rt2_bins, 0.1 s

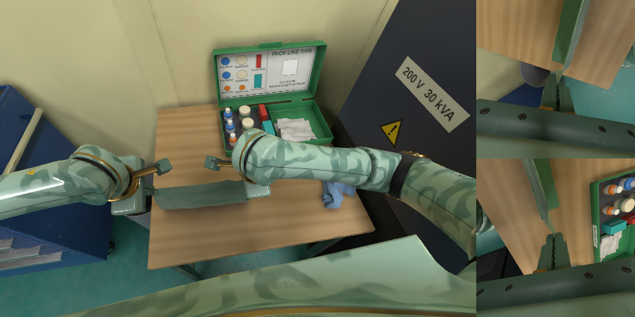R 353 -96 207, 32 -4 -95, 94 -5 32, 2. L 371 154 206, 32 -7 -94, -94 5 -32, 2. Base. Head -11 56. Camera 104 -14 687, 55 -11 -83, -20 -98 0

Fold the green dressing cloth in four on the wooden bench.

0 125 129 125 127 129 129 245 124 129 124 128 129 130 245 128 128 128 128 128
